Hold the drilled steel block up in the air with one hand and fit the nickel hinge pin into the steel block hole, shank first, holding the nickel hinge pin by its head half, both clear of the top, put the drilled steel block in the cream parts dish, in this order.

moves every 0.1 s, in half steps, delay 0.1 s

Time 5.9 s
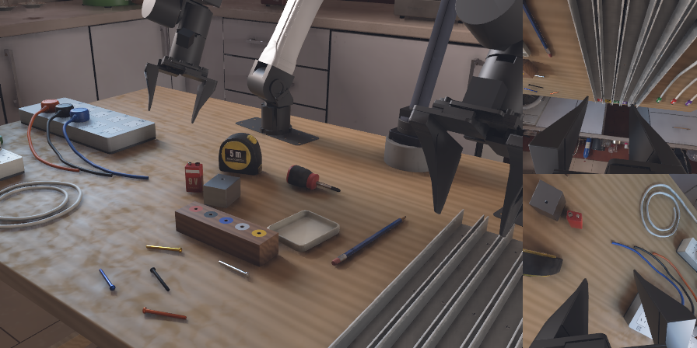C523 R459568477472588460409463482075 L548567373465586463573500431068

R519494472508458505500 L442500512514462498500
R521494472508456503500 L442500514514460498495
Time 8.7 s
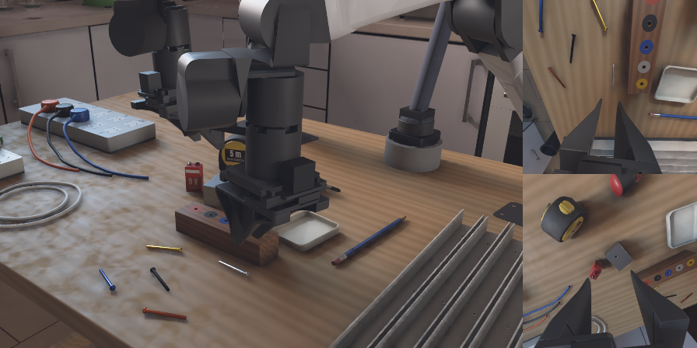C523 R479571445507599490563488423066 L494579386500600500579500561026

R509510487513458507500
R507512487511458507500
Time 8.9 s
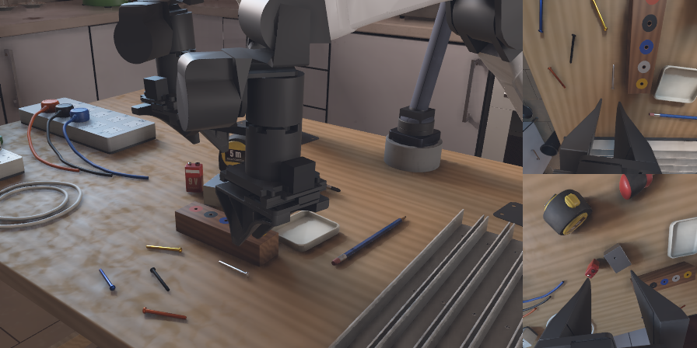C523 R480572443503600497576495435066 L494579386500600500579500561026

R507512489512458505500
R505514490513460505500
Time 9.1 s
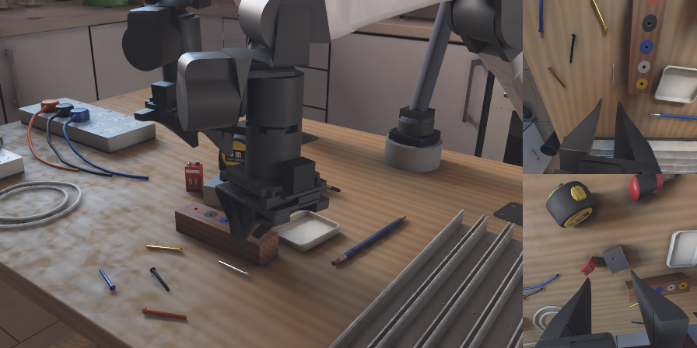C523 R481573442504600498582495443066 L494579386500600500579500561026

R505514492512464505500
R505512494510470505500
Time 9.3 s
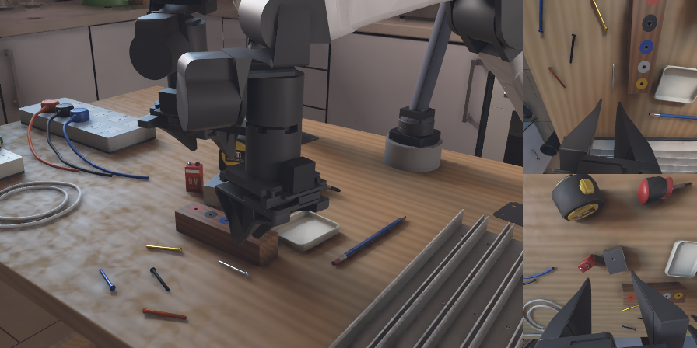C523 R481574441502600501588498453066 L494579386500600500579500561026

R504508496508480503500
hold
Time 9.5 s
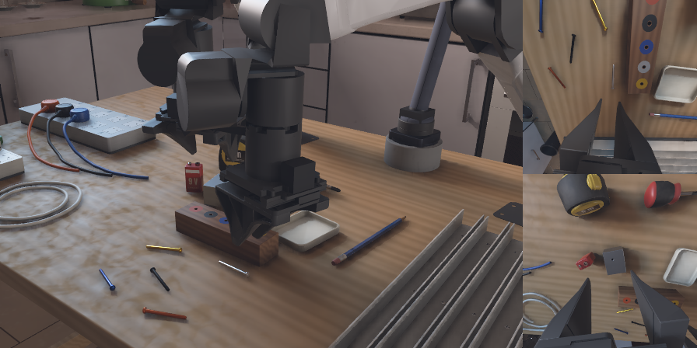C523 R482574440501600503592500460066 L494579386500600500579500561026

hold
R500506500504498500497 L498508504
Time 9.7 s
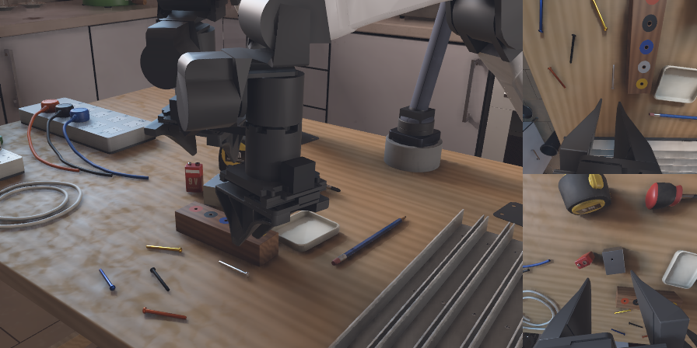C523 R482575440501600503592500460066 L494579386500600500579500561026

R504516496500500498500 L495520508
R511530493498504498497 L493532509502496498496
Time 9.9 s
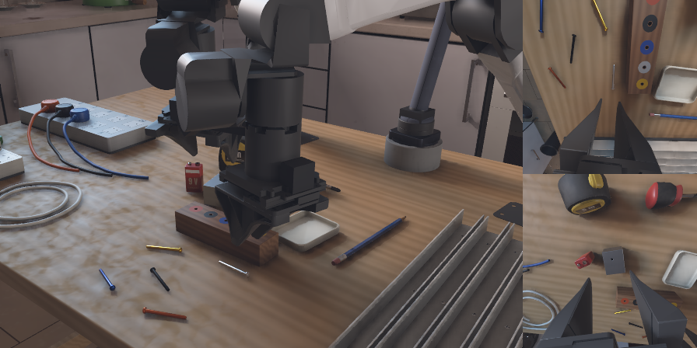C523 R482575440501600502592500460063 L494580387500600500579500561026

R515550496500506496500 L492544515500496498500
R514558500500506496497 L491554523500496498500
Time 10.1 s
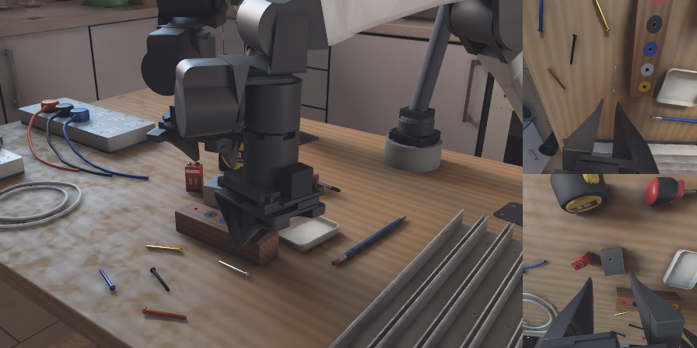C523 R483579439502600502591499458060 L493582387499600500578501562022

R512556499 L494558521
R510550499 L496556516500498496497
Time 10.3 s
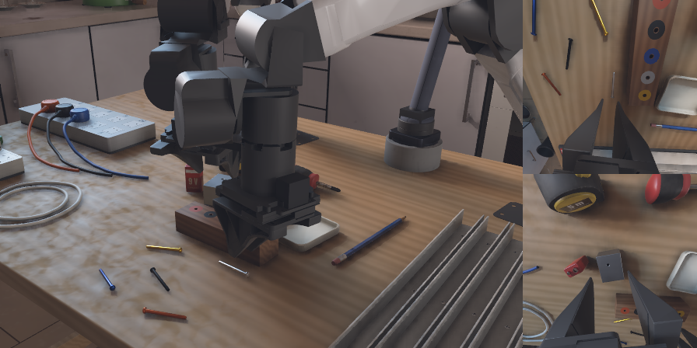C523 R484584439503600501590498457057 L492587389499600499578501563022

R508540499 L499552508
R508534499 L502546504
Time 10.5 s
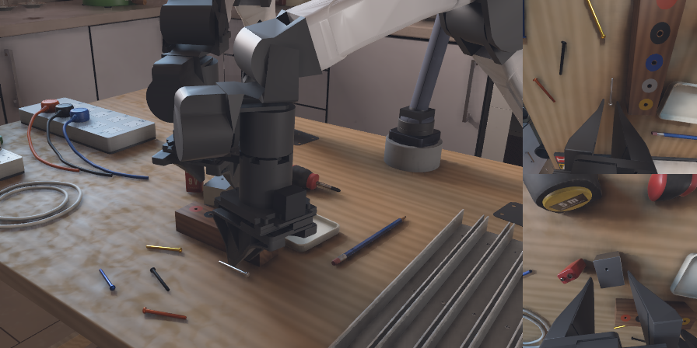C523 R484586439502600501590498457057 L491590390500600500578501563019

R508526501 L502538504
R508520501502502498497 L502532504
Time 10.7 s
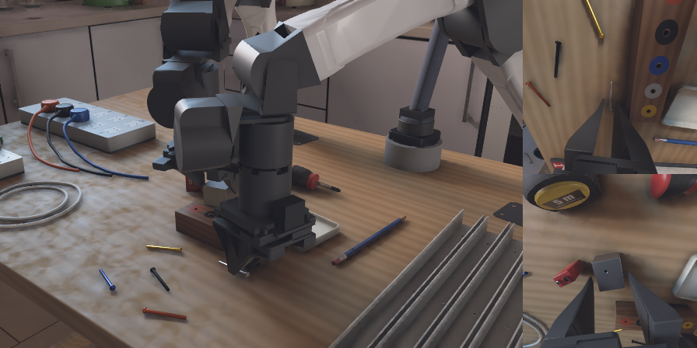C523 R484588439502600501590498457057 L491593390500600500578500563019

R508516501502502498497
hold
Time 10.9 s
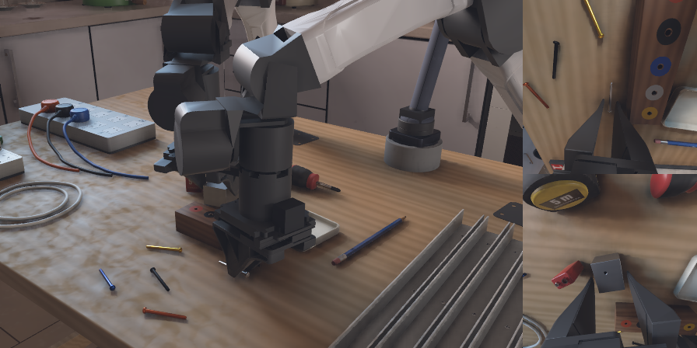C523 R484588439502600501590498456054 L491593390500600500578501563019

hold
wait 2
R506512499502500498460 L502526502500498498481
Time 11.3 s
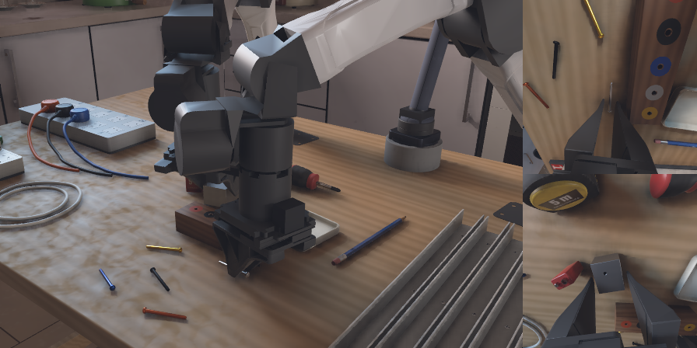C523 R484588439502600501590498456054 L491592390500600500578500563019

R506512499502500498460
R506512499500500496490
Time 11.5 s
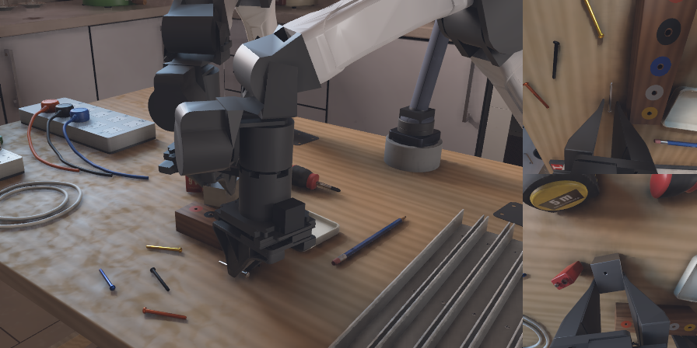C523 R484588439502600501590498456040 L492592391501600501578499563003

R506512499500500498490
R506512499502500498490
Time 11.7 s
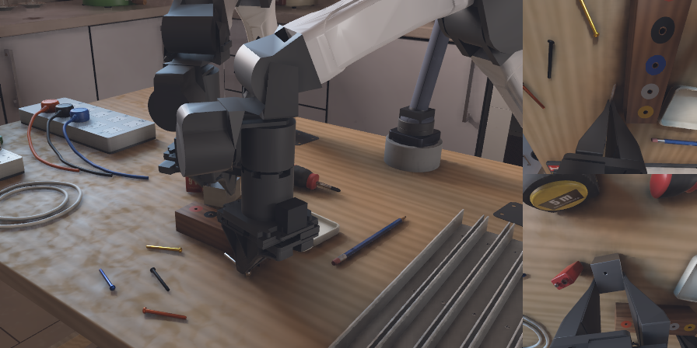C523 R484588439502600501590498456040 L492593391501600501578499563003

hold
R506512499
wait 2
R504484496492500495500 L509494487494504499500
R505456494485500492500 L524462478490512499500
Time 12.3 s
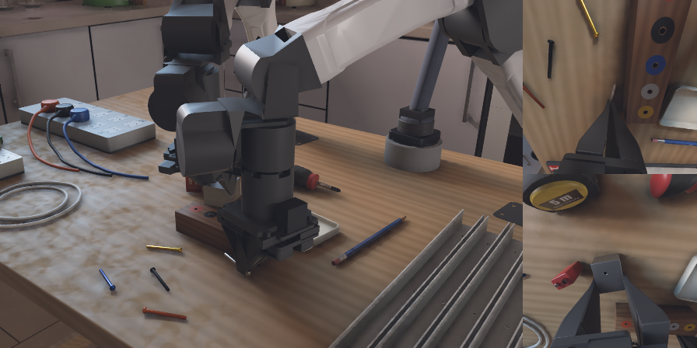C523 R484588439502600501590498456040 L493592391501600501578499563003

R511430495475502489500 L528438479483522504500
R508408497465504488500 L522422478477528512500
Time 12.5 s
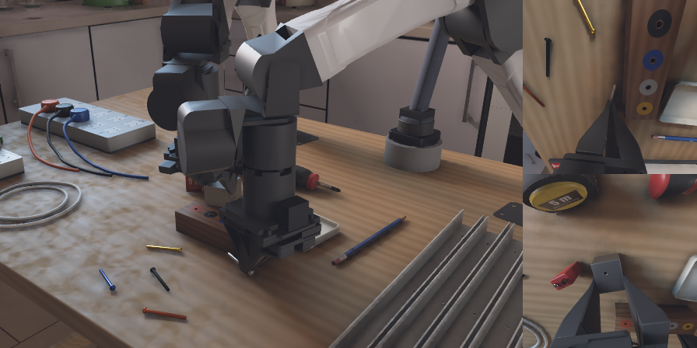C523 R485587439506600498590494456040 L495590389502600498581499558003

R512392503463506488500 L522422484472530513500
R517388506465506486500 L521430492470532513500
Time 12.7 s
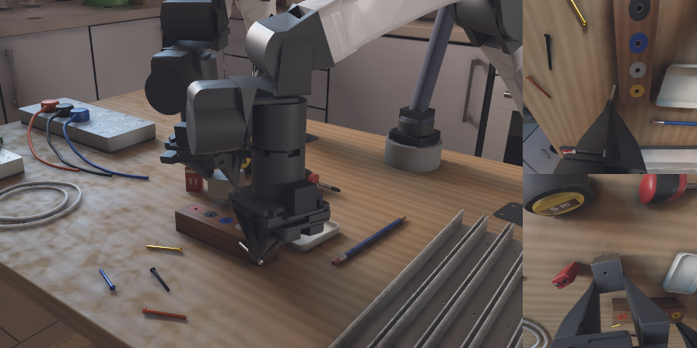C523 R485580439510599489588486455040 L497584388498600491587506549003

R526394503464506484500 L523442507471532509500
R530402497464508482500 L520452518471534507500
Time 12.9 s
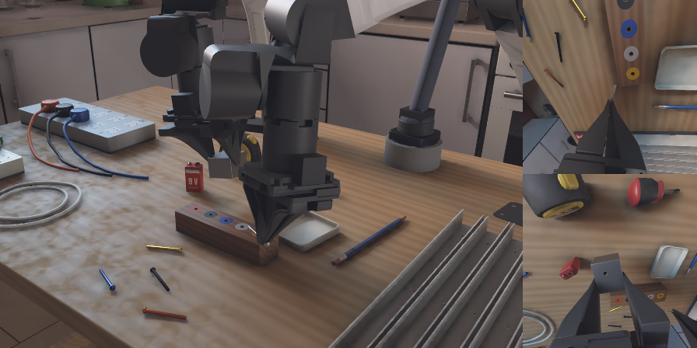C523 R486571439513597479587479456040 L500578387494598482591513539003

R535412492464506482500 L520456522473534507500
R536422484464504484500 L520456524473532509500
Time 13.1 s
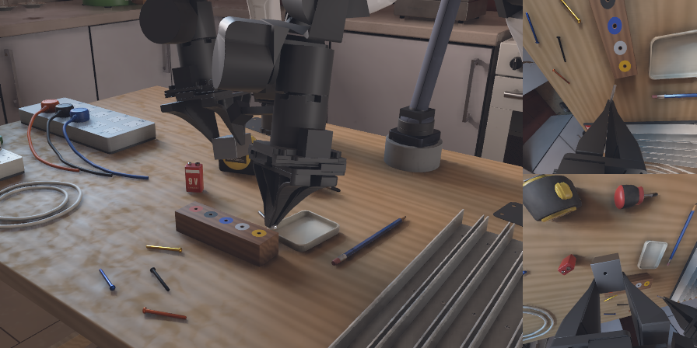C523 R489565439517594470585470456040 L502574390490596474595518527003

R534434482467504486500 L519454526473532509500
R528446483473502489500 L517456530471532509500
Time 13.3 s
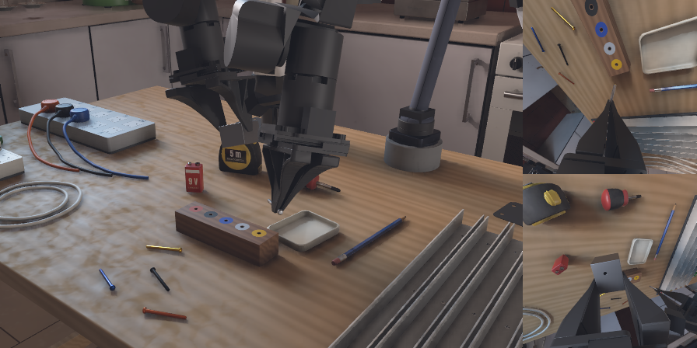C523 R492561438521590462583463458040 L504571392484593468596521516003

R520456486477500491500 L515460532471532509500
L514462536473532509500
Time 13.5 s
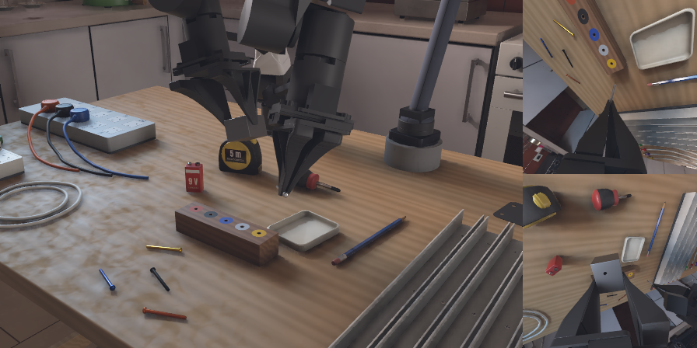C523 R493559438522588459582460458040 L505567395478590462597525503003

L514464538473532507500
R511462487484500496500 L512466539473532507500
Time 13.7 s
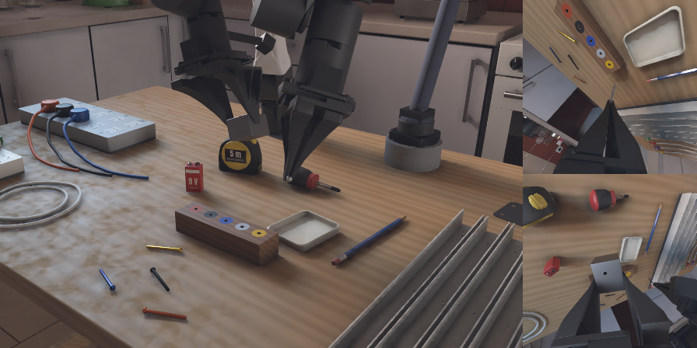C523 R494560438523588458581459459040 L507564399472586457596526490003

L512466541473532509500
L514468540473532509500
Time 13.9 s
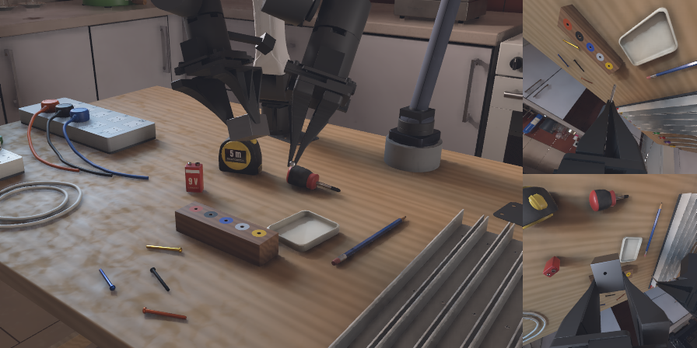C523 R494560438523588459581459459040 L508561403466582453594526477003

L512468539473532509500
L510470541473532509500
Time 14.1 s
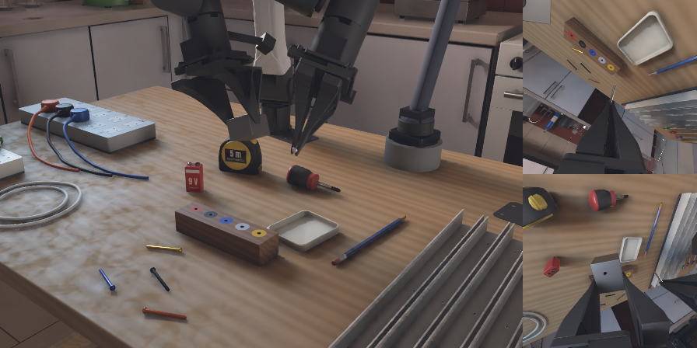C523 R494560438523588459581459458040 L509559407459577451590526465003

L507472543473532509500
L508474541473530507500
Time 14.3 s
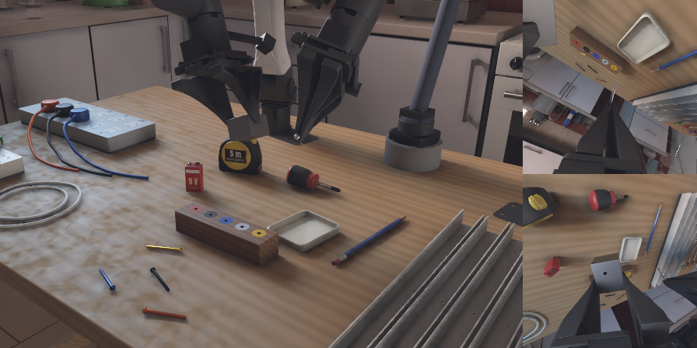C523 R494560438523588459581459458040 L510557412451571450585525453003

L506476541473530509500
L505478543473530509500
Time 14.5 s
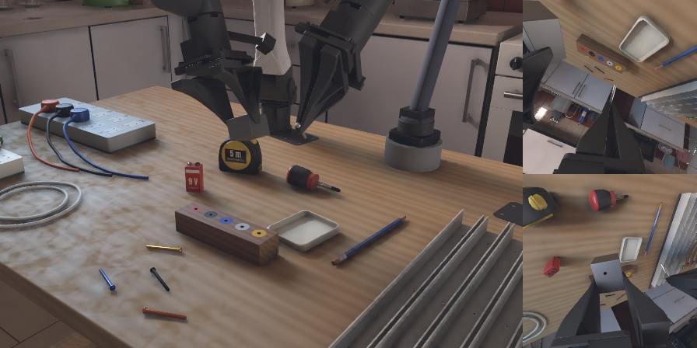C523 R494560438523588459581459458040 L510555416445566449579521442003

L503478543475530509500
L501478542475532509500
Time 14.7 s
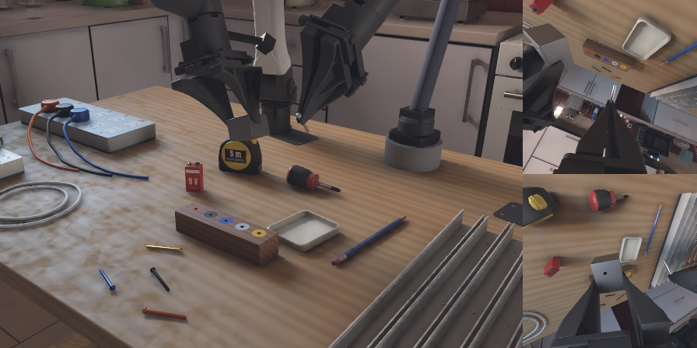C523 R494560438523588459581459458040 L511553421438561450572518432003

L503478543473532509500
L504478541473530509500
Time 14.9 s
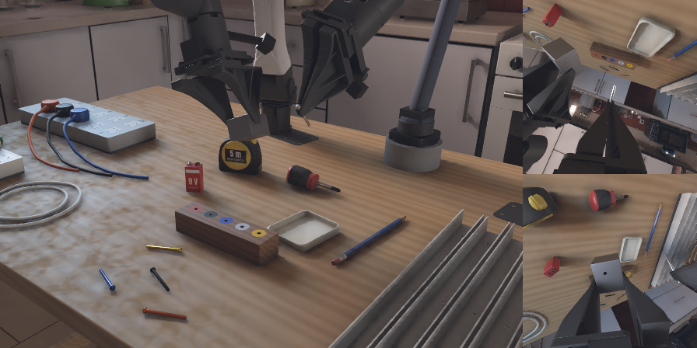C523 R494560438523588459581459458040 L511552425431555453563513423003

L502478538475530509500
L502478536475530509500
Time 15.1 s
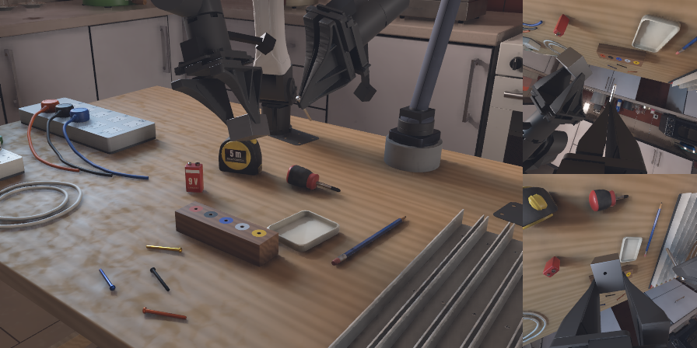C523 R494560438523588459581459458040 L511550429425550456554507416003

L500482538475532507500
L496484540475534507500
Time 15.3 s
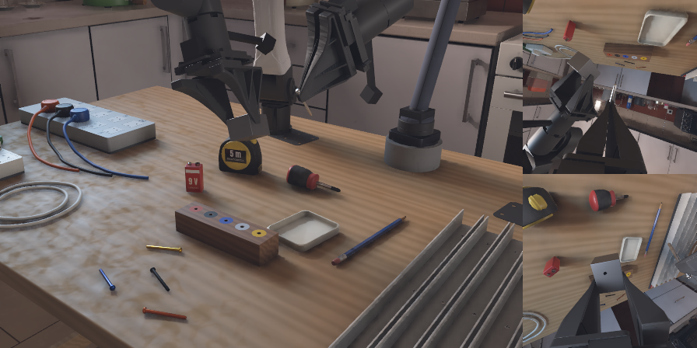C523 R494560438523588459581459458040 L511549433420545461544501410003

L492486539477534510500
L492488539477534510500
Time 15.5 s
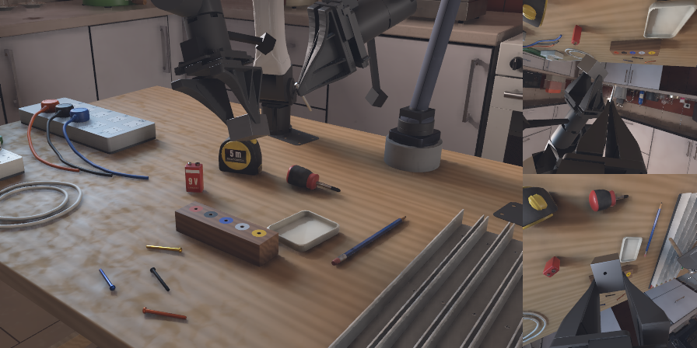C523 R494560438523588459581459458040 L510548437415540466534493406003

L492490537477534510500
L492488535477534510500
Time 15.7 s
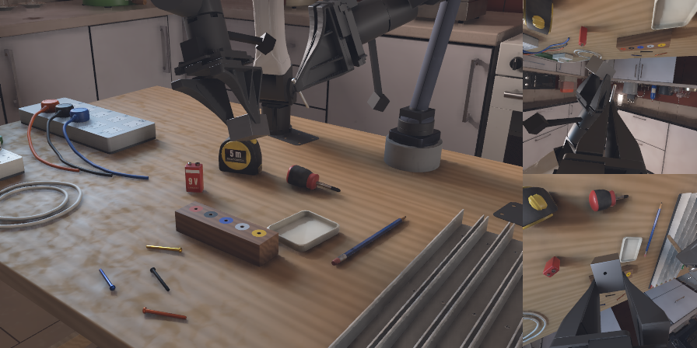C523 R494560438523588459581459458040 L509548441411535473524486404003

L492488533477534508500
L491490531475534507500
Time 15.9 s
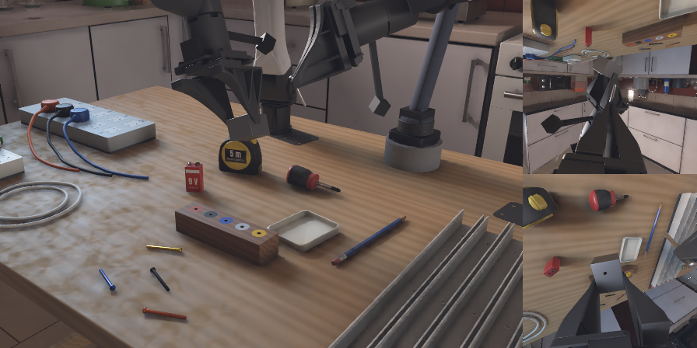C523 R494560438523588459581459458040 L508547444407532480514479403003

L487498525475534507500
L484506518475532505500
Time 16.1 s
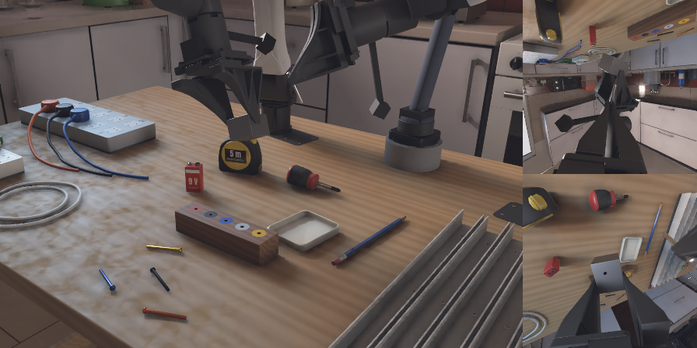C523 R494560438523588459581459458040 L507547446405529487504470405003

L486506515479528504500
L487504509483520504500
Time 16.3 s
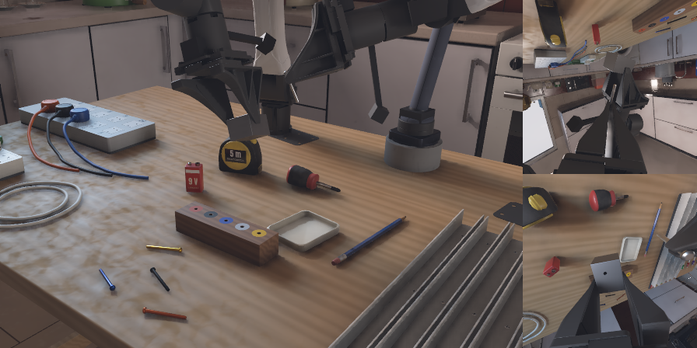C523 R494560438523588459581459458040 L505547448404526495494462407003

L492508503490512503500
L496510502
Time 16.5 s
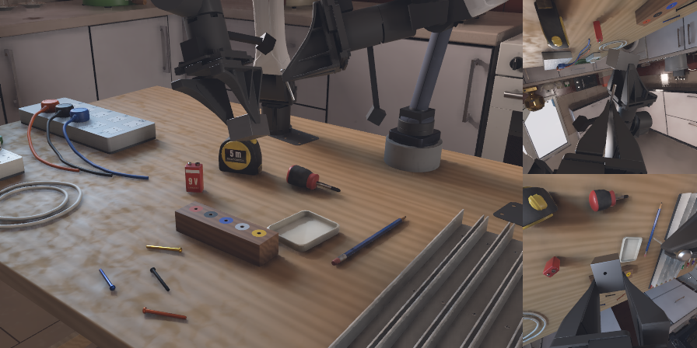C523 R494560438523588459581459458040 L504546449403524499490458410003

hold
hold
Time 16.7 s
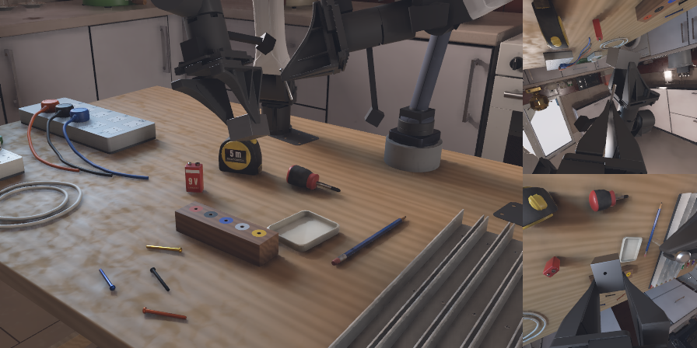C523 R494560438523588459581459458040 L504546449403524500490457410003

L488502499500502500500
L476498499502502500500
L460498498504504500500
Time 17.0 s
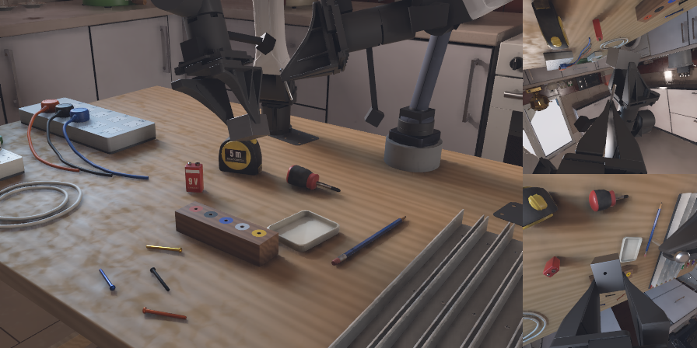C523 R494560438523588459581459458040 L504547448403524500489457410003

L448496498
L446496498504504502500
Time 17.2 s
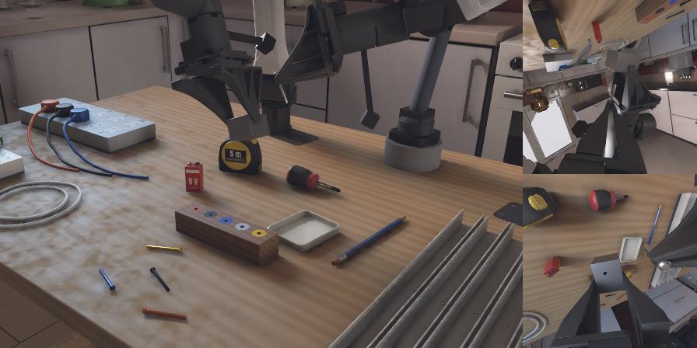C523 R494560438523588459581459458040 L500548448403526501488458410003

L450498499
L458500499
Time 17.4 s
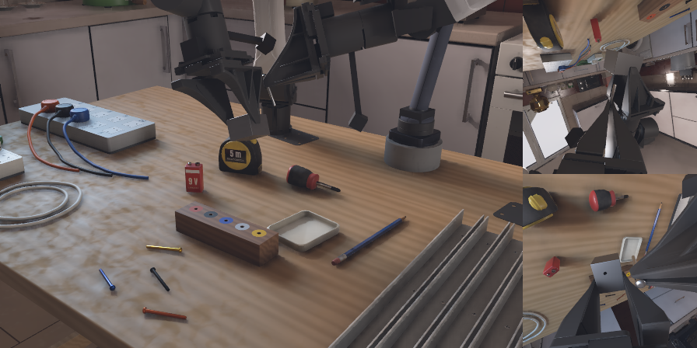C523 R494560438523588459581459458040 L496548447403526502487459410003

L464502500
L470502503
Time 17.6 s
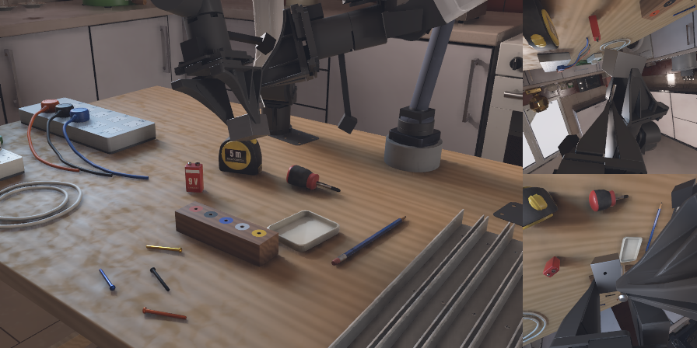C523 R494560438523588459581459458040 L492549447403526502487459410003

L476498501
hold
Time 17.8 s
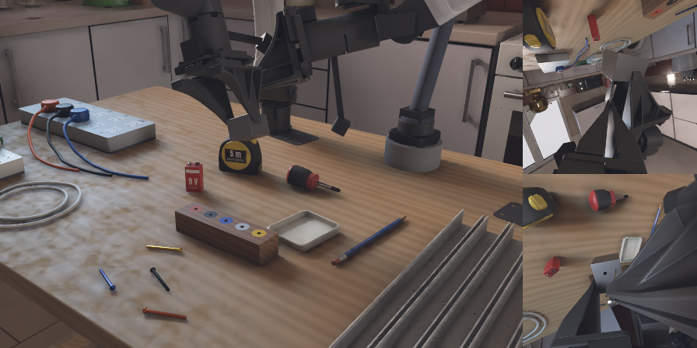C523 R494560438523588459581459458040 L490550447403526502487459410003

hold
L490492503
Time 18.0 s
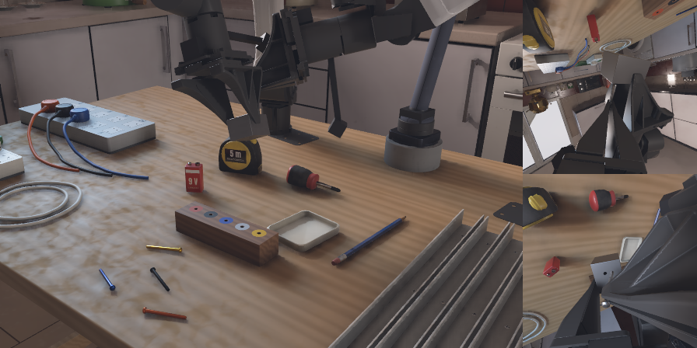C523 R494560438523588459581459458040 L490550447403526502487459410003

hold
L490492503502502504500
L496492502501504508500
L502494498499508514500
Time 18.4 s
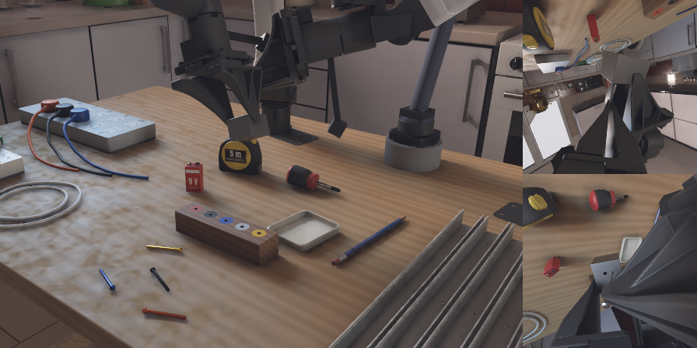C523 R494560438523588459581459458040 L490550447403525503487460409003

L504506500498510516500
L504512502498510516500
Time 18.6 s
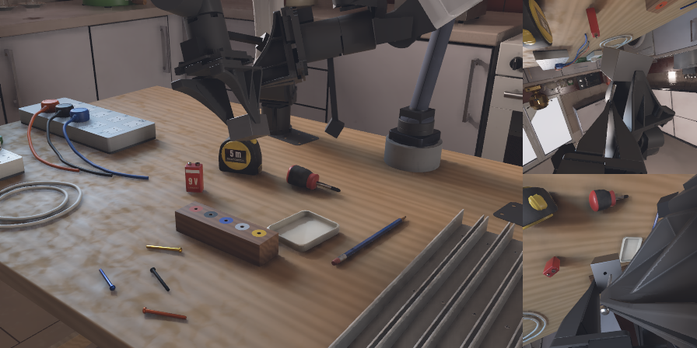C523 R494560438523588459581459458040 L490550447402521505487458410003

L500504504498510518500
L498502502498510516500
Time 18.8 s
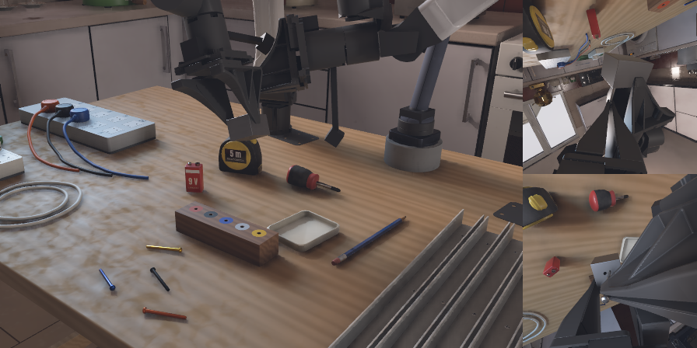C523 R494560438523588459581459458040 L490551447401515508486458411003

hold
hold
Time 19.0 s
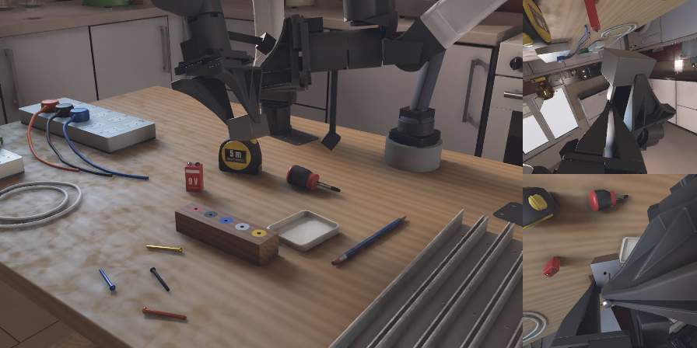C523 R494560438523588459581459458040 L490549447401509510486457411003

hold
L498518498498500496500
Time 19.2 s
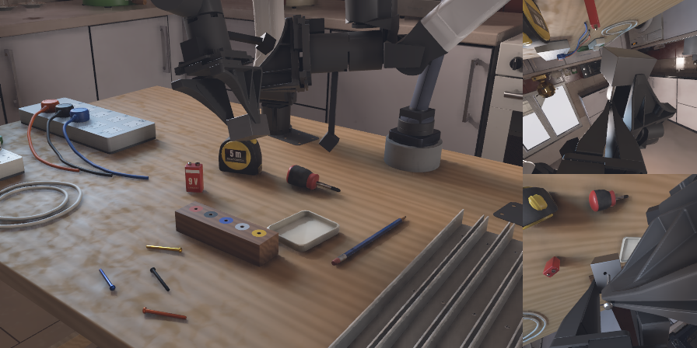C523 R494560438523588459581459458040 L490549447401509511486457411003

L498520498
L496522498497500494500
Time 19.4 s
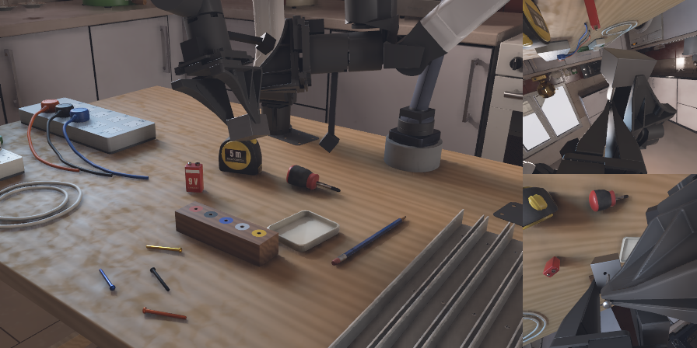C523 R494560438523588459581459458040 L490550447401510510486457411003

L496522496
L497520494498498496500
